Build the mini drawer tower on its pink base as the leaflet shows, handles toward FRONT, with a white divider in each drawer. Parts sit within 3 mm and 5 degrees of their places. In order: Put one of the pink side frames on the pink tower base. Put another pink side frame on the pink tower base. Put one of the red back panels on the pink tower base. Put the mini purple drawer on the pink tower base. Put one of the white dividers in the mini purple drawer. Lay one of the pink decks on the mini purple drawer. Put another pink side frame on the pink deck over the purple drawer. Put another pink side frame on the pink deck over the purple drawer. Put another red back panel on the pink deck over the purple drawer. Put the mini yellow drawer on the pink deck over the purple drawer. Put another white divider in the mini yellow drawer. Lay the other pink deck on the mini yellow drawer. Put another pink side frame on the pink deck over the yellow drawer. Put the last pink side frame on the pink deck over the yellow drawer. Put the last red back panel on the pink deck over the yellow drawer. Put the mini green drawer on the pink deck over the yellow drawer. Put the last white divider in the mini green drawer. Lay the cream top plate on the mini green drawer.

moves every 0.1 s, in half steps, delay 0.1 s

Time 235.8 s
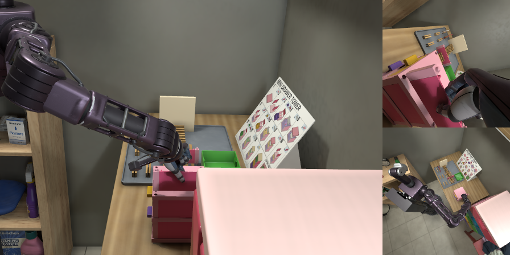C524 R500635471542590509488496599000t513532604i520544605m506544605r492535548l482534544e433562426

R499512503
R499508503
R499508503
hold
R499502503
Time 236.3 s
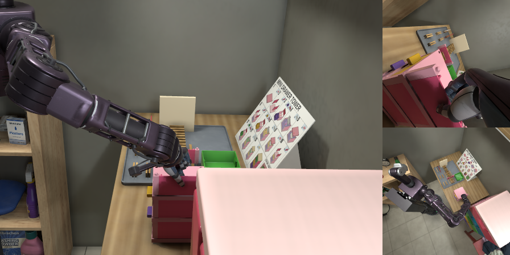C524 R500639471542590509488496599000t513532604i520544605m506544605r492535548l482534544e435563427

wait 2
Rt499505498i500498499m499497499
R499498503t500502500i500499500m500499500
R499496503t500499500i500501500m500501500
R501494502t500497500i500503500m501503500
R501488502t500495500i500505500m500505500
R499476503t500491500i500510500m500511500r500500502l500499503
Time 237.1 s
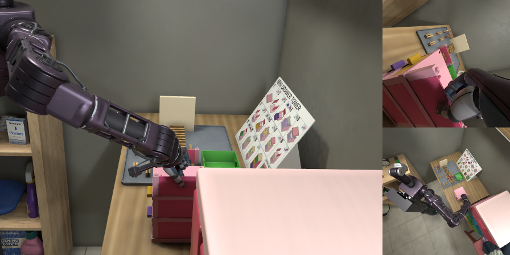C524 R500638471542590509488496599002t513530605i520545605m506545606r492535548l482534544e434563427

R499460503t500495500i500508500m499509500r500500503
R499446503m499506500r500499503
R499444503
R499452503r500500502l500500501
R499472503r500500502l500500501
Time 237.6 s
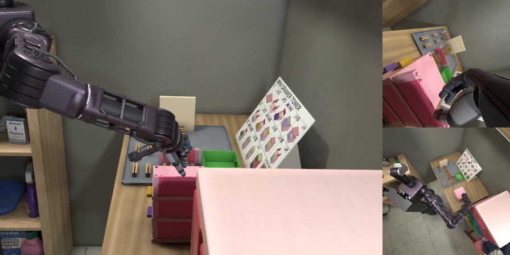C524 R500628471542590509488496599018t513524604i520555605m505555606r492534551l482533547e431560425

R501488502l500500501
Rr500499503l501500503
hold
hold
B500500504
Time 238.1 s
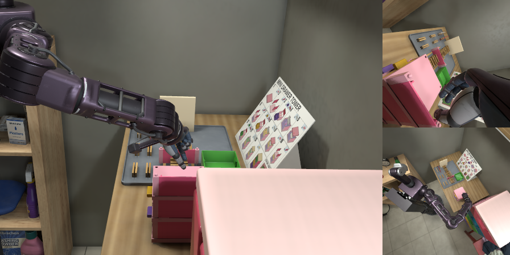C524 R500625471542590509488496599018t513524604i520555605m505555606r492534555l482533550e430559425

B501501516
B501503533
B502505548
R500500506 B503506560
B503506565
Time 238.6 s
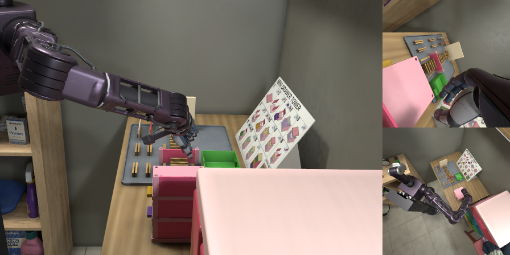C524 R505625488541590514477495597018t513524604i520555605m505555606r492534555l482533550e438559432

B503505565
B503505560
B502505552
B501504538
B501502520
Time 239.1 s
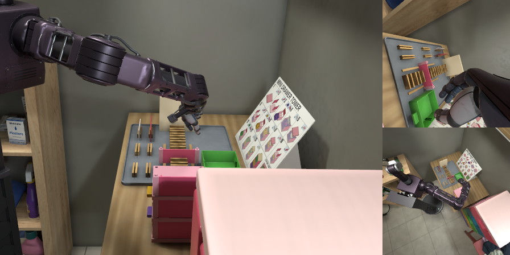C524 R509625522537590522456496590018t513524604i520555605m505555606r492534556l482533550e457559454

hold
hold
hold
hold
hold
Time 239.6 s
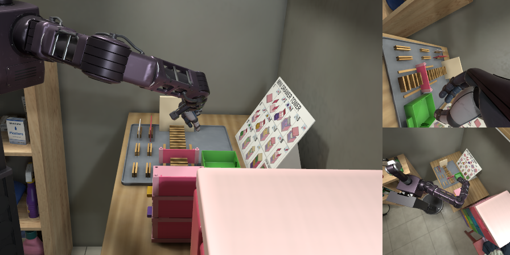C524 R509625525536590523454495589018t513524604i520555605m505555606r492534556l482533550e459559457

R494516526498506510500
R490534554493512520500
R488556585490518532500
R485568604488522540500
R482574612490524543500
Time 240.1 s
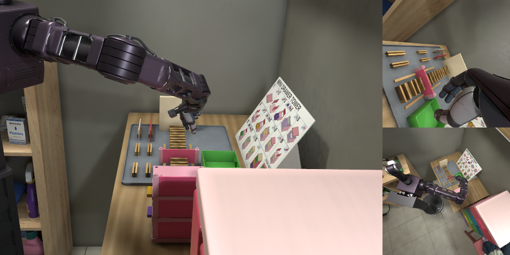C524 R507633537522596516464493593018t513524604i520555605m505555606r492534556l482533550e466561464

R480576613493524544500
R479578611493524544500
R480578608494524544500
R483578598497522540500
R485574582499520533500
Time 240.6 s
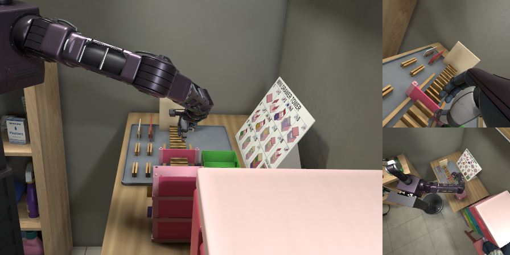C524 R501653564486599508487490599018t513524604i520555605m505555606r492534556l482533550e482577488

R490558550500512520500
R495538519
R497518503500502500500
R497504499
hold
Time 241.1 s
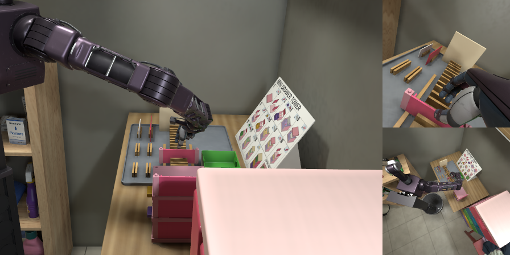C524 R499664573474596509496490599018t513524604i520555605m505555606r492534556l482533550e483588501

hold
R498498501
hold
hold
R497498499
hold
hold
R498498501
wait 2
R498516501
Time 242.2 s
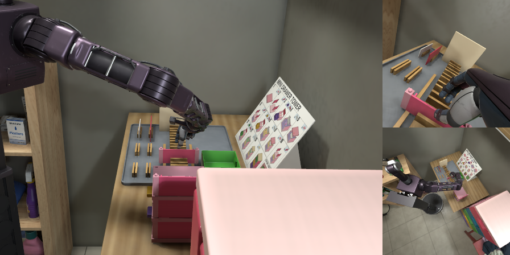C524 R499664573474596509496490599018t513524604i520555605m505555606r492534556l482533550e483588500

R500532500
R499542498
R499538498
R497524499
R498508501
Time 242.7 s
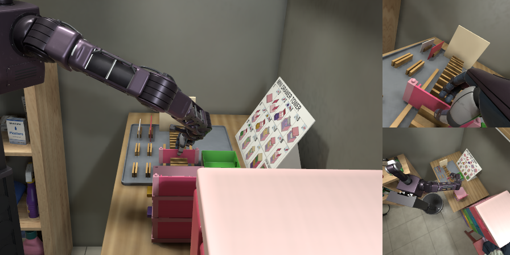C524 R499672573474596509496490599018t513524604i520555605m505555606r492534556l482533550e482593503

hold
hold
Rt500505500i500495500m500494500
hold
Rt500505500i500495500m500494500
Rt500505500i500494500m500494500
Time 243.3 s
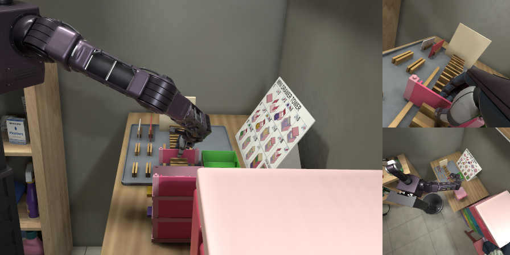C524 R499673573474596509496490599012t513527605i520552606m505551606r492534556l482533550e482594504

Rt500504500i500494500m500494500
Rt500505500i500494500m500494500
Rt500505500i500495500
Rt500503499i499498499m500498499
Rt501507497i499497498m500496497r500500498l500500498
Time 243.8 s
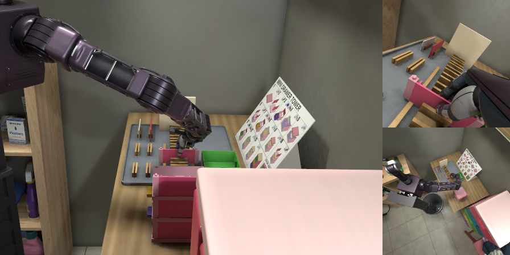C524 R499673573474596509496490599000t513532605i521545606m505544606r492534556l482533550e482594504

Rt501508497i498496498
R498494501t501512497i499496499m499494498r500500497
R498480501t501511497l500500498
R498456501r500500498
R498428501
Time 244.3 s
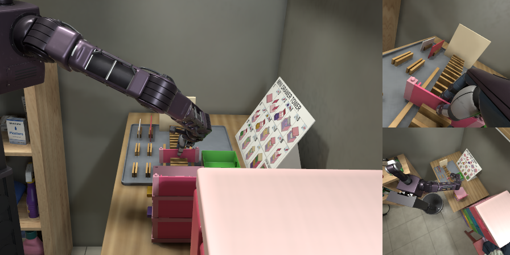C524 R499671573474596509496490599000t512532605i520543606m505543606r492534553l482533548e482593503

R500414485r500500498l500500498
R503416455
R507438419
R513468391r499501498l500501498
R515492376
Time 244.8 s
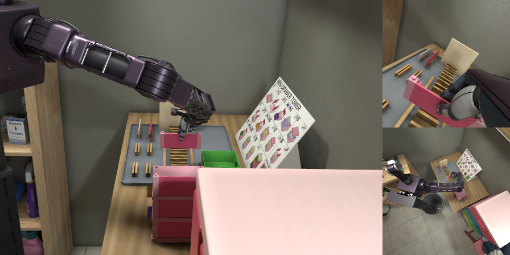C524 R500653564475596509496490599000t512532605i520543606m505543606r492533550l482533546e482580490

R516500372
R515500385
R512498415r500501499
R507500449
R501500478
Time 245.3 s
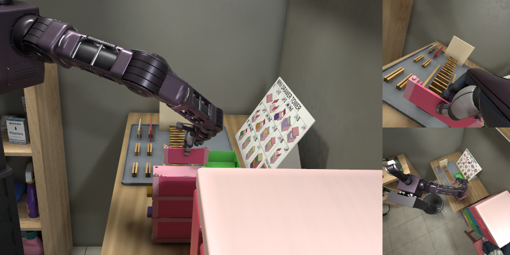C524 R505652535474596509496489599000t512532605i520543606m505543606r491534549l482534544e477573478

hold
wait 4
R498500501
hold
hold
R499500503 B499502504
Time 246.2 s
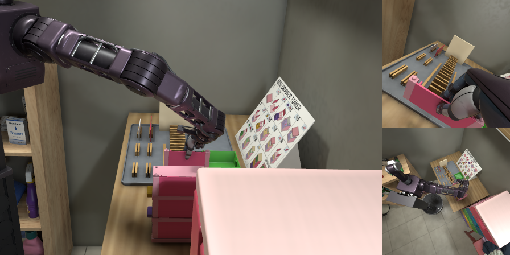C524 R505652532474596509496490599000t512532605i520543606m505543606r491535548l482534544e477572477

B495509515
B490518530
B484527545
B480534556
B477539564
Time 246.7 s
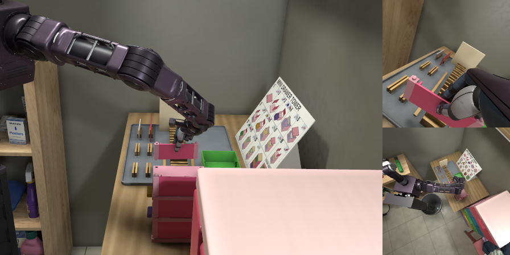C524 R494653548473596506485490598000t512532605i520543606m505543606r491535548l482534544e472572487

B475542570
B475541568
B476539565
B480533556
B484526545
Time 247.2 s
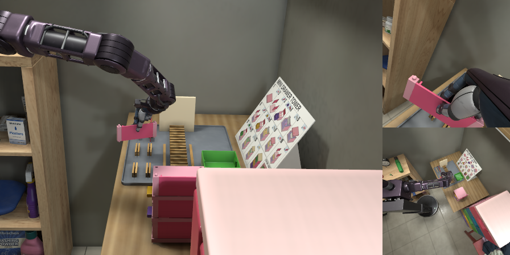C524 R459652579473596499461490592000t512532605i520543606m505543606r491535548l482534544e454572516

R502502499 B489519532
B495510516
hold
hold
hold
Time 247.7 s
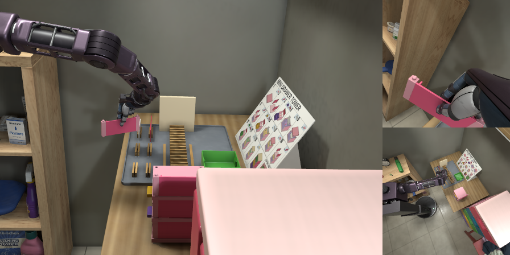C524 R447653587473596497454490588000t512532605i520543606m505543606r491535548l482534544e445572526

hold
hold
hold
hold
R505496491495512504500
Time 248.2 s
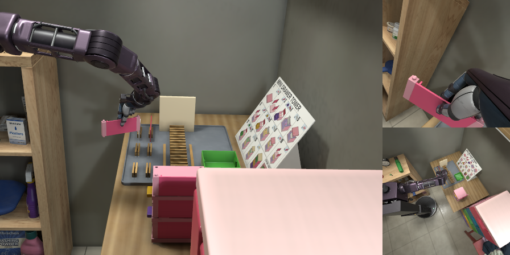C524 R447652587473596497454490588000t512532605i520543606m505543606r491535548l482534544e445572525

R510494483491524510500
R511494480491524510500
R508496484494518507500
R506496489493516505500
R507494491493514505500t500511496
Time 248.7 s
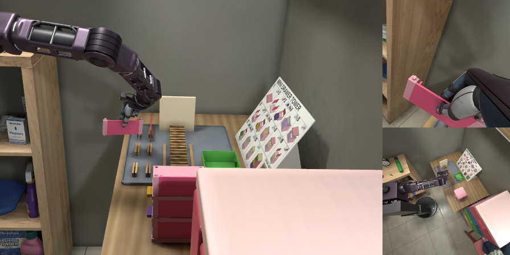C524 R450652583466594496470493595000t512532605i520543606m505543606r491535548l482534544e445570523

R506494489495514504500
R505496487496514506500e498496490
R504496490496514506500e497502488
R509494485492522508500e496500484
R517494469486536512500
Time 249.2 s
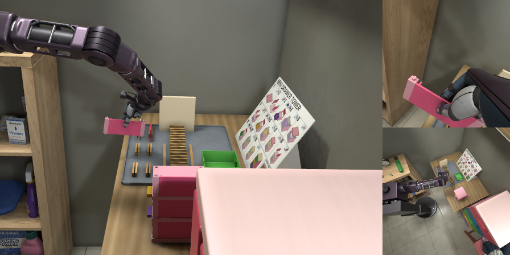C524 R452651581461592497483496598000t512532605i520543606m505543606r491535548l482534544e445569521

R524488459484550518500
R530486453480556519500
R529486451478558516500
R527486452478558514500
R527486452477558512500
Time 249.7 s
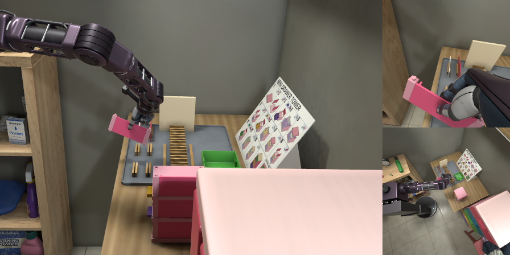C524 R458648570448586503527513595000t512532605i520543606m505543606r491535548l482534544e442565511

R529484451476558510500e480494448
R529484451475558508500e475494445
R529486451477560507500e482476467
R529486449474560506500e491458489
R527484452476558504500e494448500
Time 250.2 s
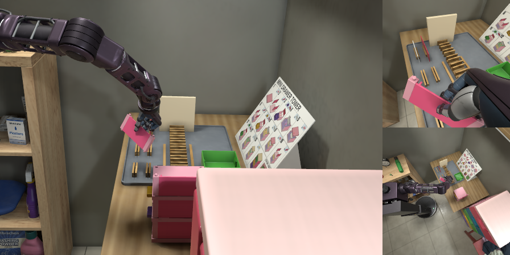C524 R466644557445583513568534565000t512532605i520543606m505543606r491535548l482534544e437560500

R529482451475558502500
R527484450474558500500
R527484452475558497500
R527484452474558496500
R527484452474560496500
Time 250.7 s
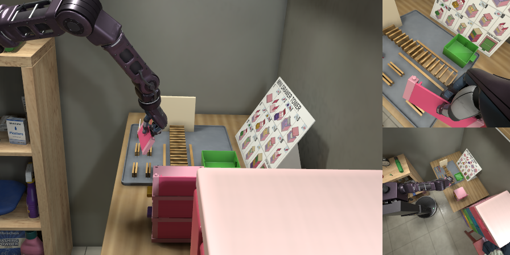C524 R474640544454586521589543515000t512532605i520543606m505543606r491535548l482534544e436545503

R527484452475560493500
R526484452476558490500
R526484452476558489500
R526484452478558488500
R526484452479560485500
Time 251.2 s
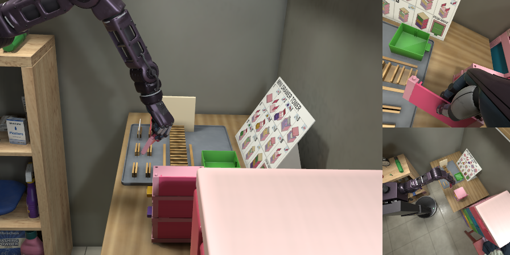C524 R482637532472594521585534460000t512532605i520543606m505543606r491535548l482534544e437532522

R526484452478560483500
R524484453480558483500
R522486454481558480500
R523486456484558478500
R523486456485558476500e508530540
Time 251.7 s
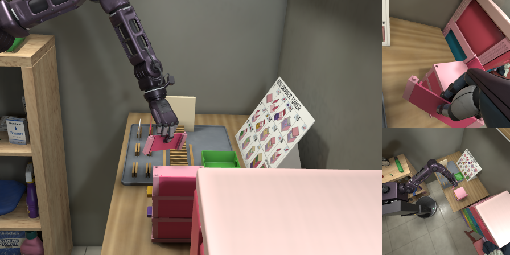C524 R490633519497599513556512418000t512532605i520543606m505543606r491535548l482534544e438533544

R523484458487556475500e508530525
R522490458487556475500e511532511
R521498461487554475500e514536496
R517508467489544479500e514536488
R507516482493524488500e512532488
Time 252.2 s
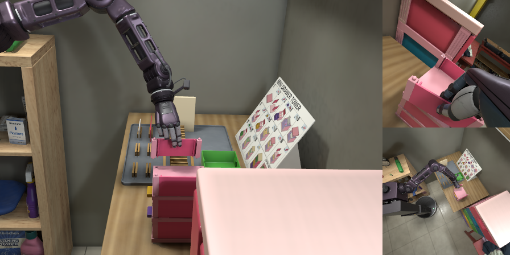C524 R497631508521598498512495401000t512532605i520543606m505543606r491535548l482534544e440540550

R501518493498508494500e509524490
R498512501
hold
R496498502500500500500
hold
hold
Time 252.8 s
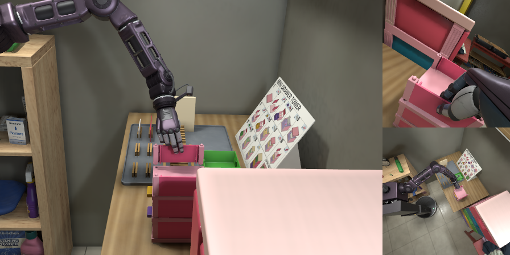C524 R498635507524597494504493400000t512532605i520543606m505543606r491535548l482534544e442545548

R501502502500502500500
R503508501501506502500
R503508501
R500506500500502500500
R498504501
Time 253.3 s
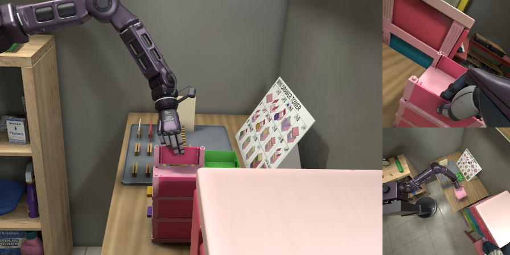C524 R499636507523597494501493400000t512532605i520543606m505543606r491535548l482534544e442546547

R496506502
R498508501t502511497i500497499m500494497
R498508501
hold
hold
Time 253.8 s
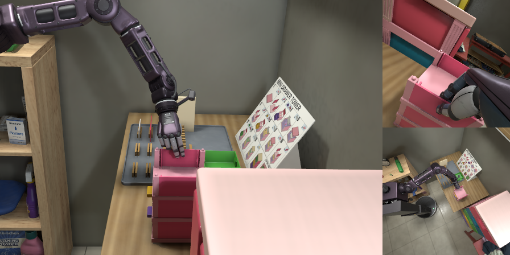C524 R499638507524597494502493400000t512532605i520543606m505543606r491535548l482534544e443548547

hold
Rt501507498i499498499m500496498
Rt500501500i500499500m500499500
R498498501t500498500i500502501m500502500
R498494501t500497500i501506501m500504500
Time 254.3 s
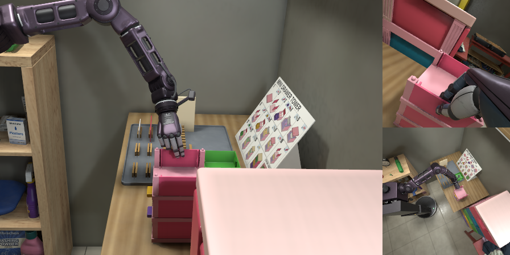C524 R499638507524597494502493400000t513531606i520543606m505543607r491535548l482534544e443548547

R498488501t500493499i499510500m500509499r500500501l500500501
R497478499t500490499i500514500m500511499
R497460499t500495499i499508499m500508499r500499505l501498503
R498444501l501499504
R496442502t500501500i500499499
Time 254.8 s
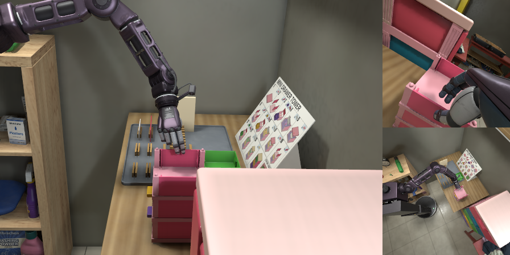C524 R499632506524597494502493400020t512522605i520556606m505555605r492534551l482533546e442545547

R496450502t500501500r500500502l500500503
R498470501r500500502
R498488501
hold
Rr500500501
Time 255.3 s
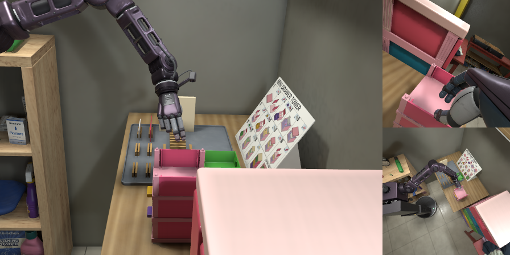C524 R499624506524597494502493400019t513524605i520555605m505555605r492534555l482533550e439537546

hold
B500499504
B501496516
B502491533
B502487548
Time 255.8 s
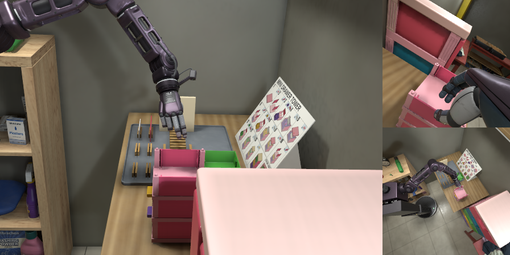C524 R500624512524597495505493400019t513524604i520555605m505555605r492534555l482533550e440537549

B503484560
B504482566
B504482565
B503484561
B503487550
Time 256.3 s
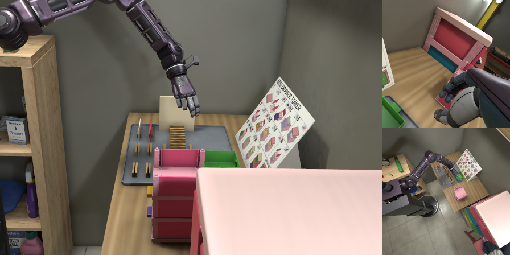C524 R509624553524597500527493404019t513524605i520555605m505555605r492534555l482533550e441537573

B502490537
B501495520
hold
hold
hold
